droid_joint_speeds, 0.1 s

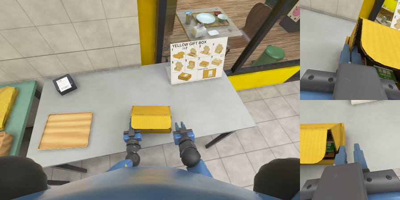R joints -23 -37 122 -32 -34 31, 383 -159 937, 84 3 -55, 11 -99 11, 20. L joints -45 -21 86 -102 -50 122, 427 105 889, 99 8 -13, 9 -99 9, 6. Torso joints 773. Base. Camera 97 1 1683, 51 0 -86, 1 -100 0

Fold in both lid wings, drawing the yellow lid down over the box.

[0.42, 0.16, 0.50, 1.20, -0.93, -2.02, 0.79, 0.00, 0.00, 0.00, 0.00, 0.00, 0.00, 1.00, 0.000, 0.000, 0.000, 0.00]
